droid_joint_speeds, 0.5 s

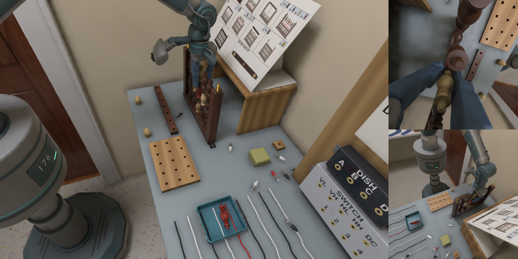R joints -23 52 71 0 56 -83, 659 268 188, 0 0 -100, -96 -28 0, 23. Torso joints 269. Camera 591 -421 690, 6 67 -74, 100 -6 4

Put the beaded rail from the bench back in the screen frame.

[0.00, -0.05, 0.02, 0.00, 0.03, 0.00, 0.63, 0.000]
